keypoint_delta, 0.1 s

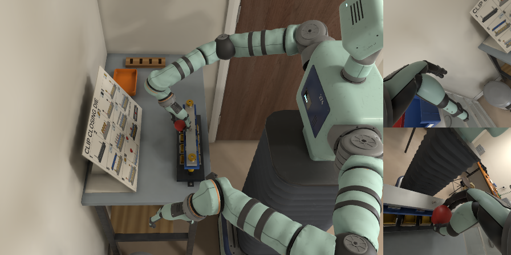R 8 1038 820, -1 100 0, 83 1 -56, 36, tips 13 15 104, 21 63 105, 6 63 105. L -5 872 359, 0 100 0, 100 0 3, 81, tips 13 10 103, 18 -89 104, 3 -90 105. Base. Camera 1195, 4 79 61, 100 -5 0

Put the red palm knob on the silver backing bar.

R519492501511500484493500513t502521495i499489498m500489497 L500500500 B500500500
